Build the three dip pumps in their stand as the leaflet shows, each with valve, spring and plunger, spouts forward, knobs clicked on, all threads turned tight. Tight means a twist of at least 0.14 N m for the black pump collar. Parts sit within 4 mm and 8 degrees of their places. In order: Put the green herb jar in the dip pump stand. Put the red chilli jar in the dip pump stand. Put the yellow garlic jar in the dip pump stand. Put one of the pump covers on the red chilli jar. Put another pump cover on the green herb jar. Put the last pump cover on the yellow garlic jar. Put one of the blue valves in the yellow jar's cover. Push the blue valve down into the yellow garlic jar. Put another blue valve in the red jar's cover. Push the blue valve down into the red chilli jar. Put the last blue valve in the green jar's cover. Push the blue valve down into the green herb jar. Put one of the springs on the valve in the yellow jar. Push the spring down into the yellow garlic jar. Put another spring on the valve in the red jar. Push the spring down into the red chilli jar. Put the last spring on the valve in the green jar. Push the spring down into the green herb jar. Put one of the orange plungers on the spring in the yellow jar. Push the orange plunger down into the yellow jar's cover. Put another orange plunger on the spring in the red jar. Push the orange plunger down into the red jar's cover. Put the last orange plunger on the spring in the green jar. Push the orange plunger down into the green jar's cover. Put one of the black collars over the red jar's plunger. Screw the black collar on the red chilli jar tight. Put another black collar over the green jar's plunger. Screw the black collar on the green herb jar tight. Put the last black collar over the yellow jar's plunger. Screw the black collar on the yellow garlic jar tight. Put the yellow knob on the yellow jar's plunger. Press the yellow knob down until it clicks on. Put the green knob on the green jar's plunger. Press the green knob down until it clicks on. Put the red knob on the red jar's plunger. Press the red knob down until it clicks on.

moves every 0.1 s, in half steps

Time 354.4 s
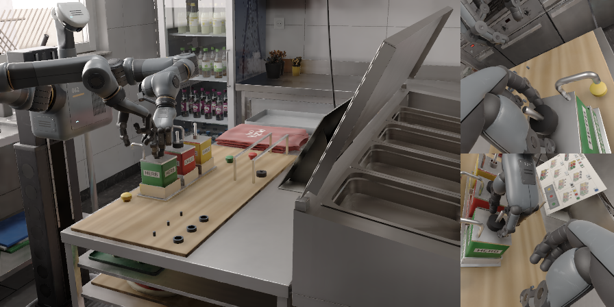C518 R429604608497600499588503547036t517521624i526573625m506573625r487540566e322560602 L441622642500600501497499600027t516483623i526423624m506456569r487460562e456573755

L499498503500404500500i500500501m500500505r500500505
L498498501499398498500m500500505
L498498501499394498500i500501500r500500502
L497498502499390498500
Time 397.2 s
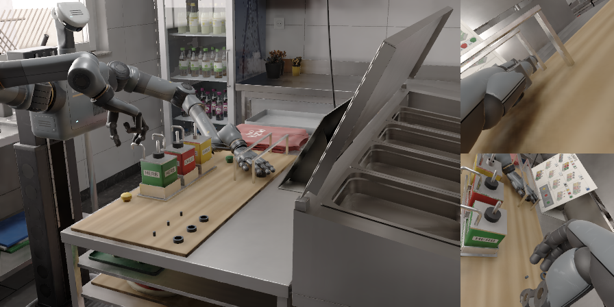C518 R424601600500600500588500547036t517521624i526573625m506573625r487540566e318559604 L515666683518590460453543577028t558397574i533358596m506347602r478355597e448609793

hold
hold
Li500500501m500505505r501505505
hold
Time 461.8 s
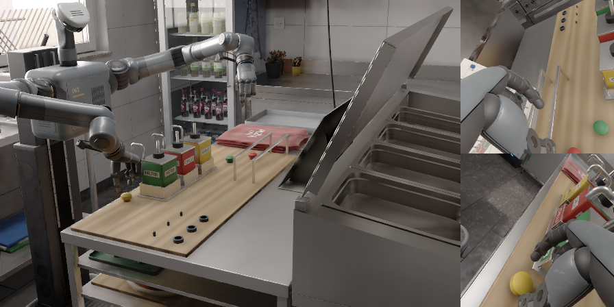C518 R415646628500600500545500589030t517514624i526578625m506544575r487540567e324568600 L511601725500600500487500599027t517484624i526424625m506456575r487460567e446571807

L520502514e502494496
hold
hold
R499500498
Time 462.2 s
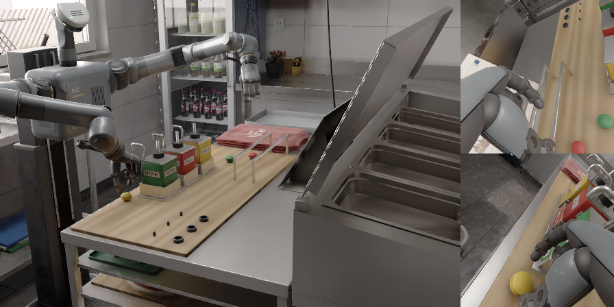C518 R415646628500600500545500589030t517514624i526578625m506544575r487540567e324568600 L514601727500600500486500599027t517484624i526424625m506456575r487460567e446571806

R500502500
R500512500
R501522497
R501528497502500499500e508502498
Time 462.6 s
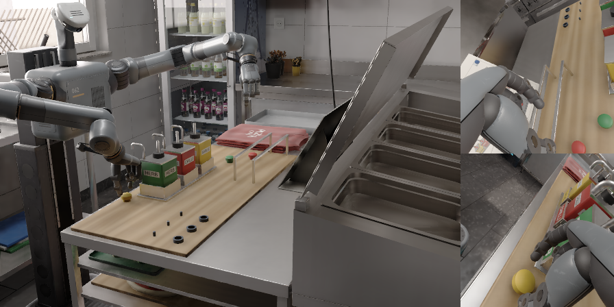C518 R415649628500600500545500589030t517514624i526578625m506544575r487540567e325569600 L514601727501600500486501599027t517484624i526424625m506456575r487460567e446571806

R501528497 L500500500
R502522499
R500516500
R498508501
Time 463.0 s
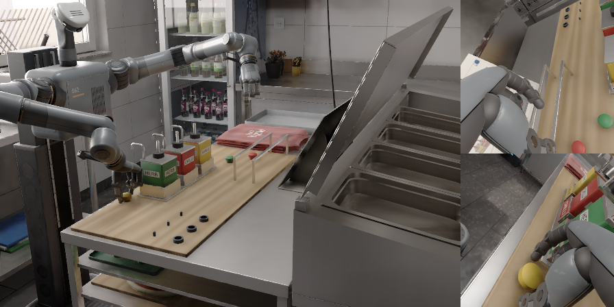C518 R415654628500600501545499589030t517514624i526578625m506544575r487540567e327570599 L514601727501600500486500599027t517484624i526424625m506456575r487460567e446570806

hold
R500500500
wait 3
Rt500505500i500495500
hold
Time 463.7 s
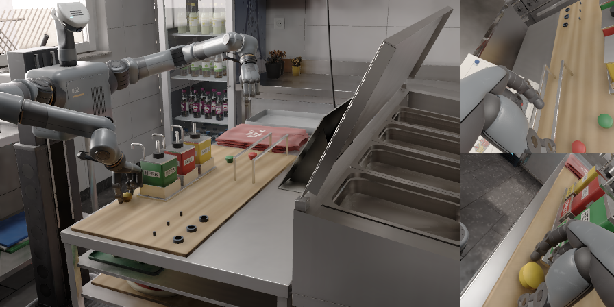C518 R415654628500600500545499589029t517515624i526577625m506544575r487540567e327570599 L514601727501600500486500599027t517484624i526424625m506456575r487460567e446570806

Rt500505500i500495500
Rt500504500i500495500
Rt500504500i500495500
Rt500504500i500495500
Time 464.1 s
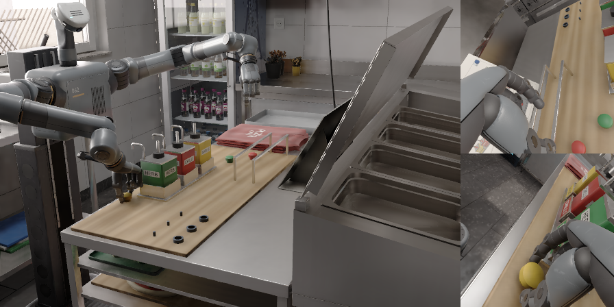C518 R415654628500600500545499589020t517521624i526570625m506544575r487540567e327570599 L514601727501600500486500599027t517484624i526424625m506456575r487460567e446570806

Rt500504500i500495500
Rt500501500i500499500
Rt500504499i499496499m500500499r500500499
Rt501508498i500492498m500500497r500500497
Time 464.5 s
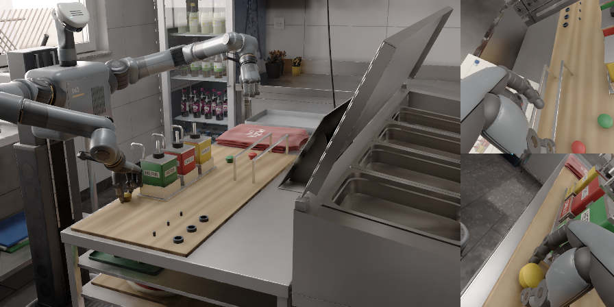C518 R415654628500600500545499589018t517522624i525569625m506544575r487540567e327570599 L514601727501600500486500599027t517484624i526424625m506456575r487460567e446570806

Rt501509498i499491497
Rt501510498i499490497m500500497r500500497
Rm500500497r500500497
Ri499491498m500500497r500500497
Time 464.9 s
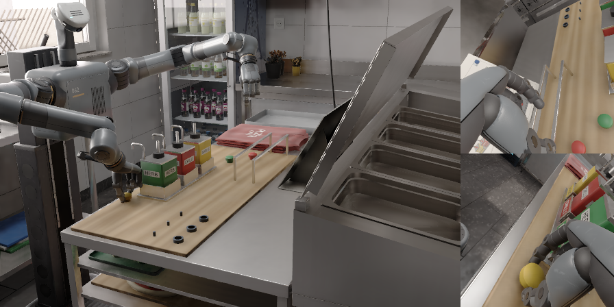C518 R415654628500600500545499589016t516523623i525567625m506544571r487540563e327570599 L514601727501600500486500599027t517484624i526424625m506456575r487460567e446570806

Rm500500497r500500497
R500492500
R500478500m500500497r500500497
R498458501500502500500
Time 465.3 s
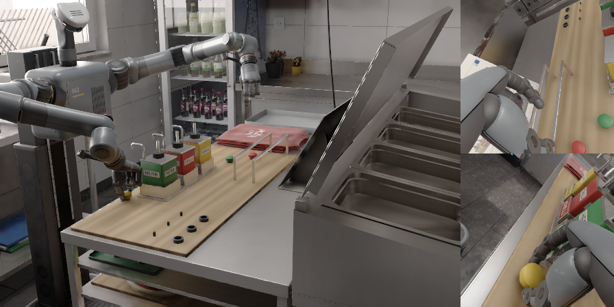C518 R415652628500600500545499589016t516523623i525568625m506544568r487540560e326570599 L514601727501600500486500599027t517484624i526424625m506456575r487460567e446570806

R499436503500504500500
R500416500500508500500t502509499m500500497r500501498
R500400500500510500500
R500394500500512500500
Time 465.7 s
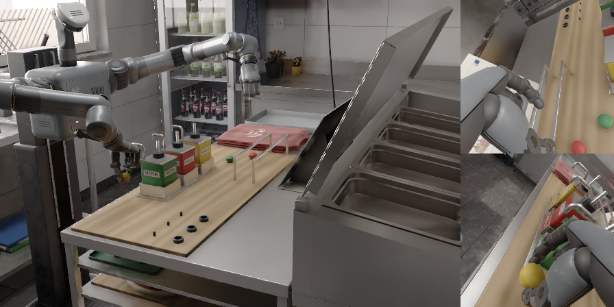C518 R415635628501600500550500587016t516523624i525568625m506544565r487541557e321564602 L514601727501600500486500599027t517484624i526424625m506456575r487460567e446570806

R501392502500512500500t503510498m500501498r500502499
R503394505500514500500
R510396513500514500500
R524412530500514500500
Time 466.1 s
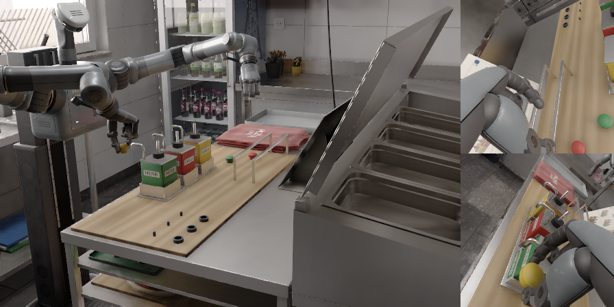C518 R416612629501600499559500581016t517523624i525568625m506545563r486543556e316559604 L514601727501600500486500599027t517484624i526424625m506456575r487460567e446570806

R544438556500514500500
R558464573500514500500e557498486
R566482582499514498500e568498486
R568490586501514497500
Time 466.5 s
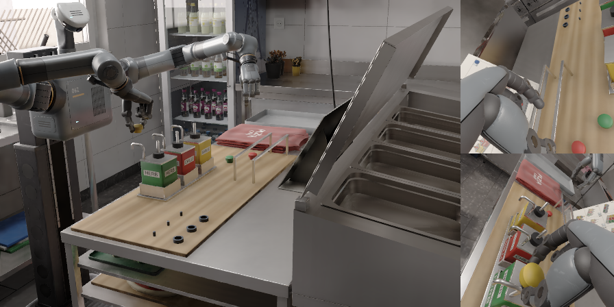C518 R428602643501600498567501574016t517523624i525568625m506545563r486543556e327559602 L514601727501600500486500599027t517484624i526424625m506456575r487460567e446570806

R568494586502512499500
R567494584502512499500
R567496584501512497500
R566496587499512498500e592490516
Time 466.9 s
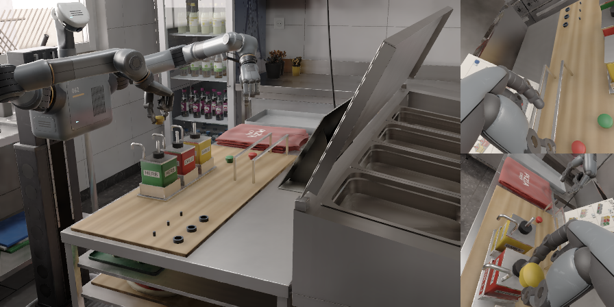C518 R442601662501600499574500568016t517523624i525568625m506545563r486543556e347560601 L514601727501600500486500599027t517484624i526424625m506456575r487460567e446570806

R566494587499512498500
R568494586501514497500
R567496584501514497500
R566496582499512498500
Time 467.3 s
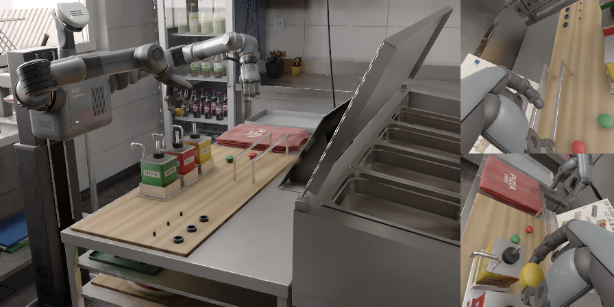C518 R457599680501600498580500560016t517523624i525568625m506545563r486543556e368558608 L514601727501600500486500599027t517484624i526424625m506456575r487460567e446570806

R565498581499512498500e581488553
R550510563501510497500
R527526535
R509530508
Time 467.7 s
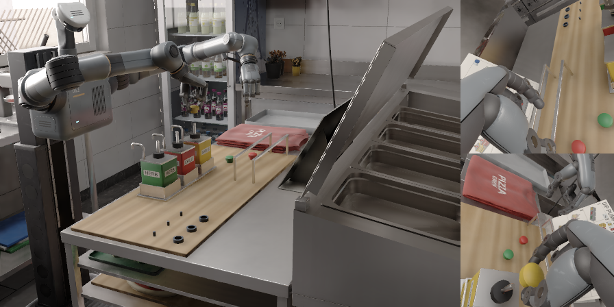C518 R467601694502600497584500555016t517523624i525568625m506545563r486543556e382557617 L514601727501600500486501599027t517484624i526424625m506456575r487460567e446570806

R501516497
hold
hold
hold
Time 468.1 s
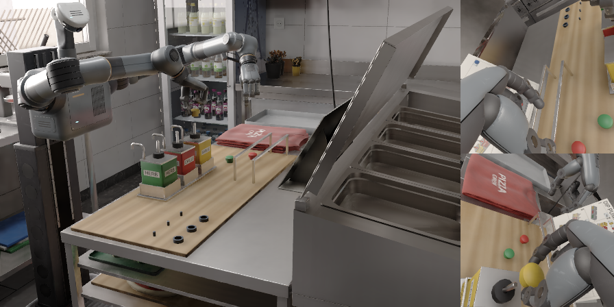C518 R467603694503600498584499555016t517523624i525568625m506545563r486543556e382558617 L514601727501600500486500599027t517484624i526424625m506456575r487460567e446570806

R500502500
R499506498
R496510498
R497512499
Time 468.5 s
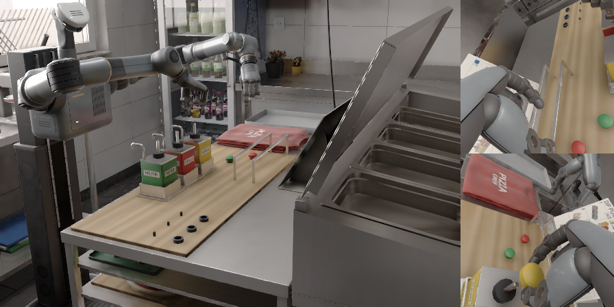C518 R467605694503600498584499555016t517523624i525568625m506545563r486543556e382558617 L514601727501600500486500599027t517484624i526424625m506456575r487460567e446570806

R498510501
R498510501499500498500
R497510499
R497508499
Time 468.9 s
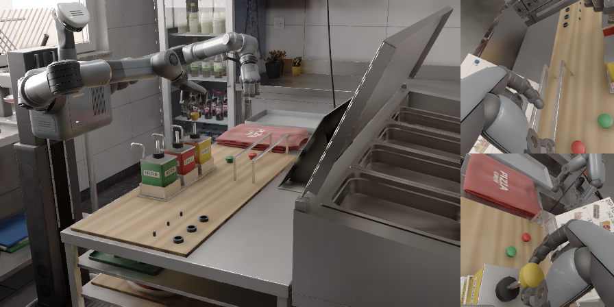C518 R467607694503600497584499555016t517523624i525568625m506545563r486543556e382559616 L514601727501600500486500599027t517484624i526424625m506456575r487460567e446570806

R496508500
R494508501
R496508500
R502508499
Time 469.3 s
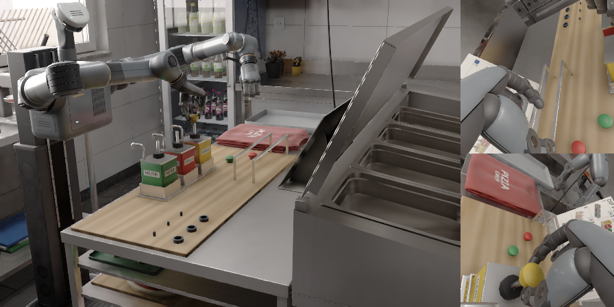C518 R466609694503600497584499555016t517523624i525568625m506545563r486543556e381560616 L514601727501600500486500599027t517484624i526424625m506456575r487460567e446570806

R503508498
R504506500
R504504500
hold
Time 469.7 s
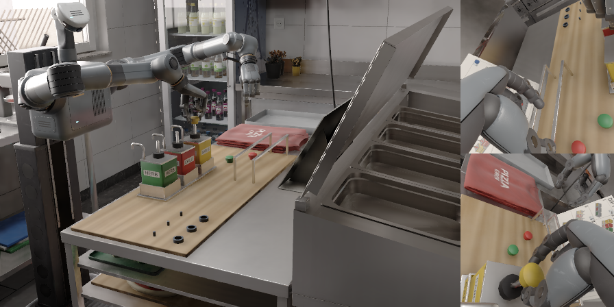C518 R467610693503600497584499555016t517523624i525568625m506545563r486543556e382561616 L514601727501600500486500599027t517484624i526424625m506456575r487460567e446570806

R500502500
R498504501
R498506501
R498506501
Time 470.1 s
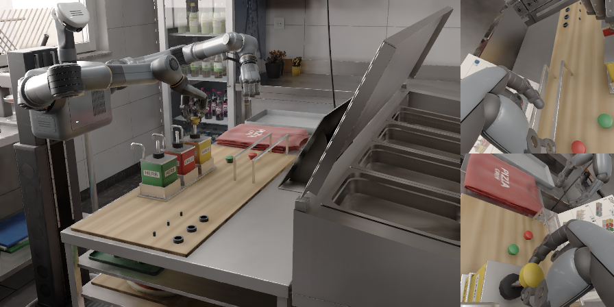C518 R467611694503600497584499555016t517523624i525568625m506545563r486543556e382561616 L514601727501600500486500599027t517484624i526424625m506456575r487460567e446570806

R498506501
R500506500
R500506500
R499504498
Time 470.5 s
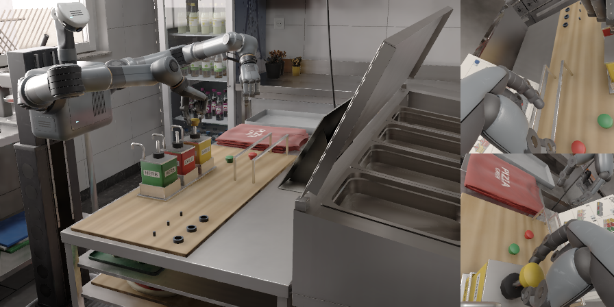C518 R467612694503600497584499555016t517524623i525568625m506545563r486543556e382562616 L514601727501600500486500599027t517484624i526424625m506456575r487460567e446570806

R500500500
hold
hold
hold
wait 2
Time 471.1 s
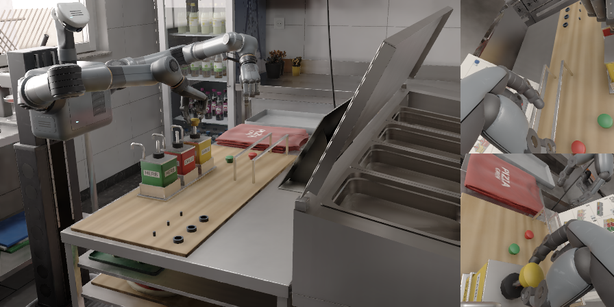C518 R467612694503600497584499555017t517523624i525569625m506545563r486543556e382562616 L514601727501600500486500599027t517484624i526424625m506456575r487460567e446570806

Rt501505499i500494499
Rt500501500i500499500
Rt500499500i500501500
Rt500499500i500502500
Rt500498500i500502500
Rt500497500i500502500
Rt500493500i500507500m500499503r500499503
Rt500495500m500498507r500498506
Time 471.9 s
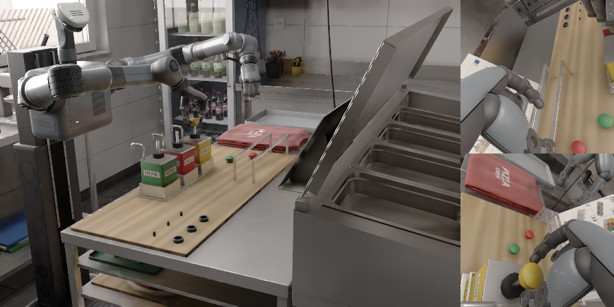C518 R467612694503600497584499555025t517518624i526574625m506544564r487542558e382562616 L514601727501600500486500599027t517484624i526424625m506456575r487460567e446570806

Rm500498508r500497506
Rm500499507r500498507
Rm500501505
hold
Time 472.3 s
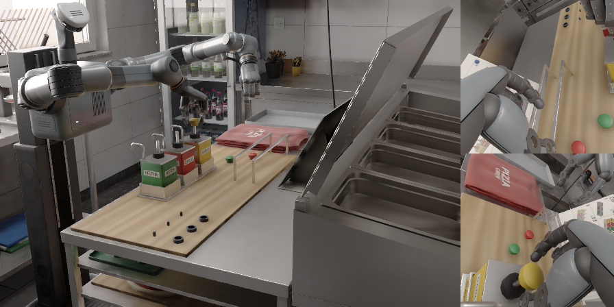C518 R467612694503600497584499555028t516516624i526577625m506543573r487540565e382562616 L514601727501600500486500599027t517484624i526424625m506456575r487460567e446570806

Rm500501502r500500502
hold
Rm500500501
hold
R499494498
R499482498
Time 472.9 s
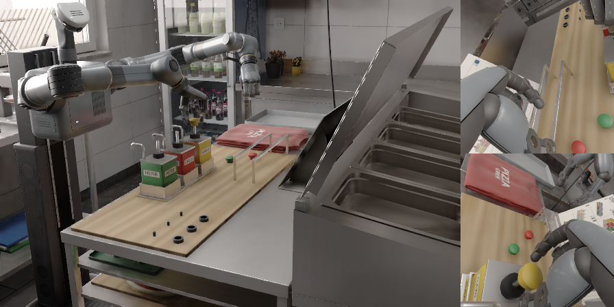C518 R467611693503600497584499555028t516516624i526577625m506544575r487540567e382562616 L514601727501600500486500599027t517484624i526424625m506456575r487460567e446570806

R497472499
R493470495
R489476488501500502500
R482486480504500502500
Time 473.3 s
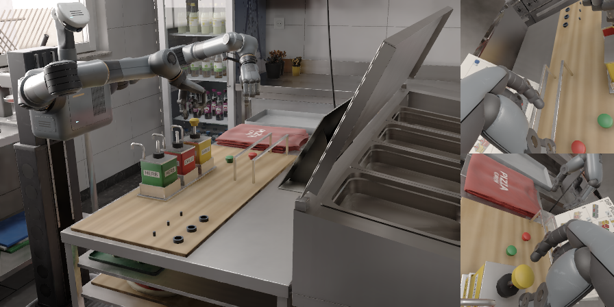C518 R465605692503600498584499555028t516516624i526577625m506544575r487540567e380560615 L514601727501600500486501599027t517484624i526424625m506456575r487460567e446570806

R477494476505500504500
R475498477
R480498481502500503500
hold
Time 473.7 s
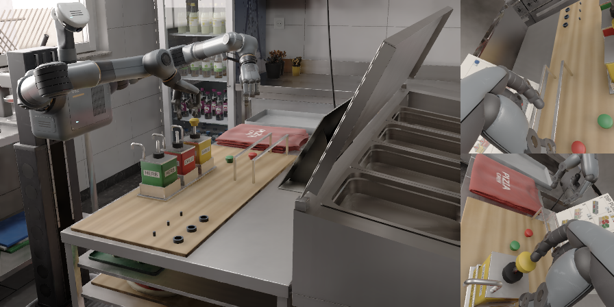C518 R461605687501600500584499555028t516516624i526577625m506544575r487540567e375560611 L514601727501600500486500599027t517484624i526424625m506456575r487460567e446570806

R497500499
hold
R500500500
R500502500
R499508503
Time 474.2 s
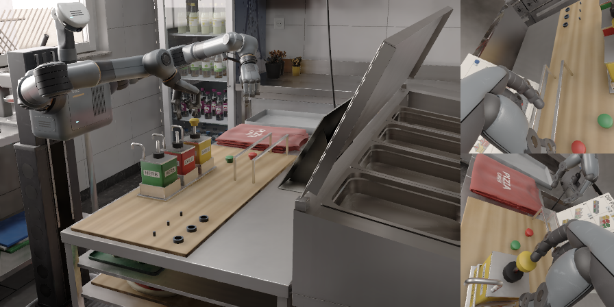C518 R461605688500600500584500555028t516516624i526577625m506544575r487540567e375560611 L514601727501600500486500599027t517484624i526424625m506456575r487460567e446570806

R499514505
R499516503
R499516498
R497520495
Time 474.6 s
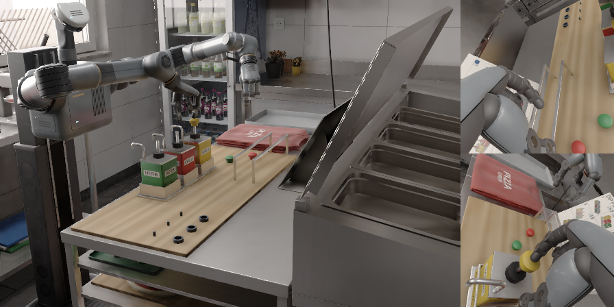C518 R460607688501600501584499555028t516516624i526577625m506544575r487540567e375561611 L514601727501600500486501599027t517484624i526424625m506456575r487460567e446570806

R497526495
R499532494
R499534494e500502500
hold
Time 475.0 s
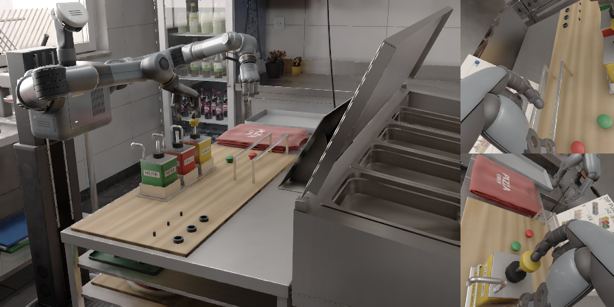C518 R460608688503600502584496555028t516516624i526577624m506544575r487540567e374562610 L513601727501600500486501599027t517484624i526424625m506456575r487460567e446570806

R500532496
R500532496
Ri500500501
R500524496 L502508496t500502500i500498500
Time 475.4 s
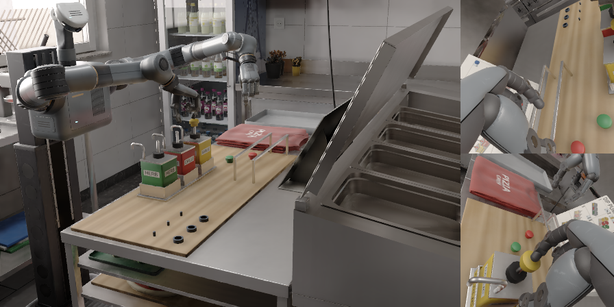C518 R460608688504600503583496555028t516516624i526577624m506544575r487540567e374562610 L513601727501600500486501599027t517484624i526424625m506456575r487460567e446571806

R502508499 L496522493
R501490495 L490540490500498500500
R498470476i500499501 L480560486500494500500
R487460452497502502500 L468574481501494502500
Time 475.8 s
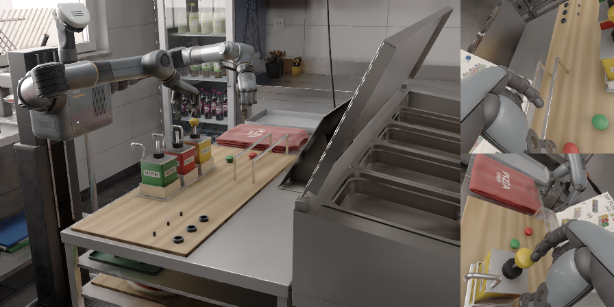C518 R460604685500600501584499555028t516516624i526577626m506544575r487540567e373560610 L510611724500600500483500599030t517485624i526422625m506456575r487460567e445572809

R473474425497504502500i500499500 L462582478501494502500
R467492406i500500499e432496470 L462584478500494500500
R466502400499502503500e426500471 L464586477500494500500
R468502401499504503500e426502476 L465588479500496500500
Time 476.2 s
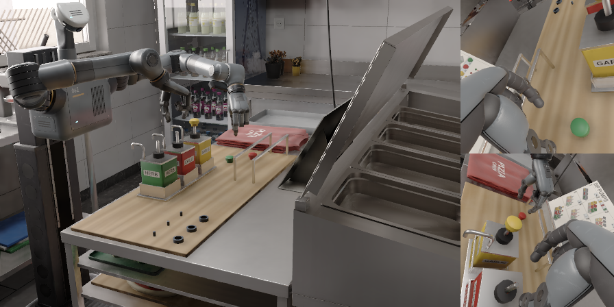C518 R452602665499600500585501552028t516516624i526577625m506544575r487540567e359559604 L502630719500600500479500598030t517485624i526422625m506456575r487460567e443576812

R468502403e427502482 L468586481500496500500
R468500403498502501500 L476574486
R467500402498504501500 L487558494500498500500
R468500401 L497538499
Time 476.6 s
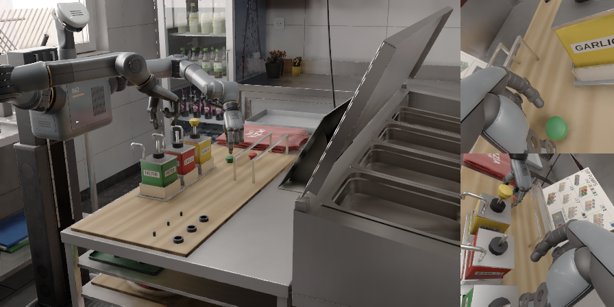C518 R445602643499600499586501550028t516516624i526577625m506544575r487540567e343560601 L498644717500600500477500597030t517485624i526422625m506456575r487460567e443581812

R468500401498504504500 L500516500
R467500402
R466500404498502501500
R468500403498504501500
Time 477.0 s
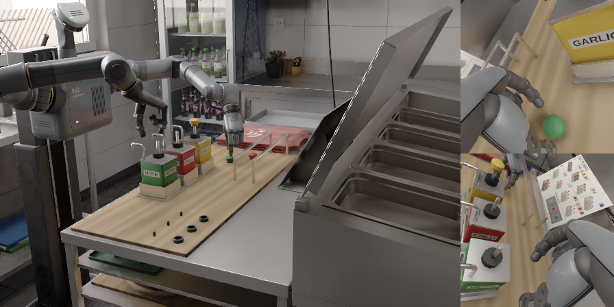C518 R438602622498600499587503549028t516516624i526577625m506544575r487540567e332561601 L498645717500600500477500597030t517485624i526422625m506456575r487460567e443582812

R469500405 L500500500
R473502416499502503500
R479502436499502503500e484494504
R486500460498502501500 Le498492501
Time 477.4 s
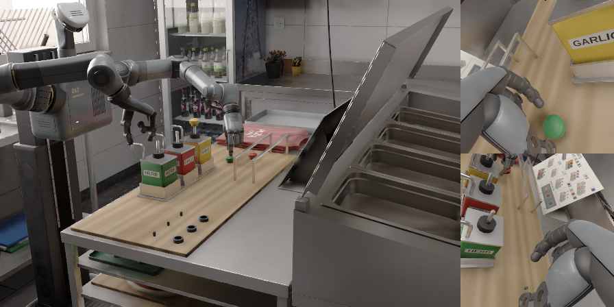C518 R433603605497600498588504547028t516516624i526577625m506544575r487540567e326560602 L498646717500600500477500597030t517485624i526422625m506456575r487460567e443582812

R495498482
hold
hold
hold
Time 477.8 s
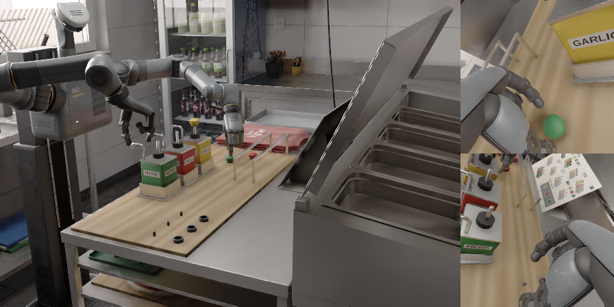C518 R432602604497600498588504547028t516516624i526577625m506544575r487540567e326560602 L498646717500600500477500597030t517485624i526422625m506456575r487460567e444581812

L499510498
L496522498499500498500
L496528498
L499528498
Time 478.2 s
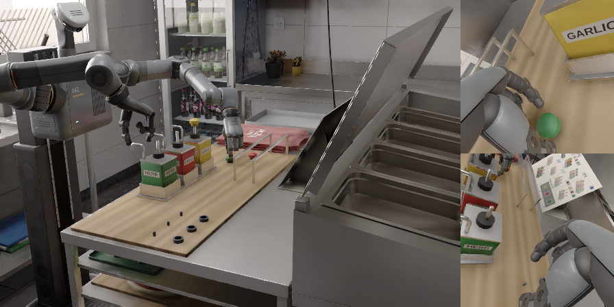C518 R432602604497600498588504547028t516516624i526577625m506544575r487540567e326560602 L498650716500600500477500597030t517485624i526422625m506456575r487460567e444582812

L500522500
L500516500
L500508500
hold
